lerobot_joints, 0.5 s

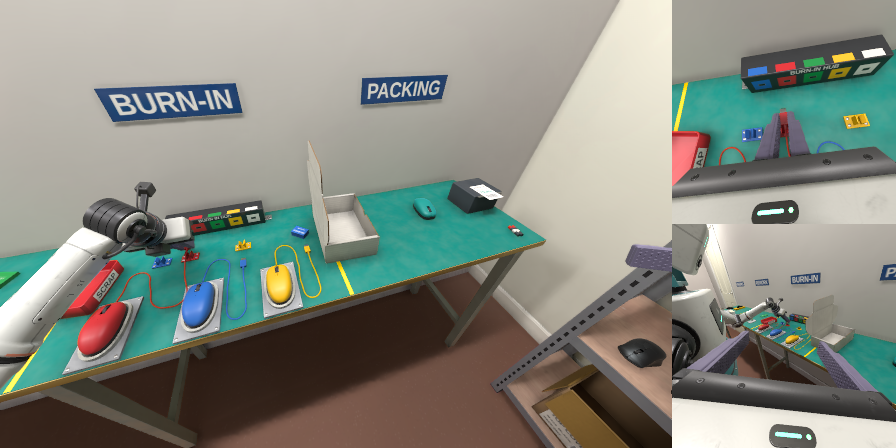R joints -28 47 74 123 -36 91 -25, 263 -313 1115, 40 90 -18, 86 -44 -26, 128. L joints 34 45 -21 97 -150 82 36, 611 411 844, 59 19 -78, 30 -95 0, 14. Torso joints 298. Camera 156 -1 1279, 78 -1 -63, -1 -100 0
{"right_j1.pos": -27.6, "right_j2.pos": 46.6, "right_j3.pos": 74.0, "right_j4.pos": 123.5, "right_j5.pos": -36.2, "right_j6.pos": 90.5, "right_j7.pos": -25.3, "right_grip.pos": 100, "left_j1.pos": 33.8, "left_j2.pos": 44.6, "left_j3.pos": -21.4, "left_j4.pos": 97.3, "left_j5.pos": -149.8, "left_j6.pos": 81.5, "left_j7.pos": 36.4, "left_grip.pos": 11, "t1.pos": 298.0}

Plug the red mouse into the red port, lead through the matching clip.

{"right_j1.pos": -27.6, "right_j2.pos": 46.6, "right_j3.pos": 74.0, "right_j4.pos": 123.4, "right_j5.pos": -36.1, "right_j6.pos": 90.6, "right_j7.pos": -25.3, "right_grip.pos": 100, "left_j1.pos": 35.1, "left_j2.pos": 42.3, "left_j3.pos": -23.1, "left_j4.pos": 90.1, "left_j5.pos": -151.4, "left_j6.pos": 76.1, "left_j7.pos": 34.2, "left_grip.pos": 0, "t1.pos": 298.1}
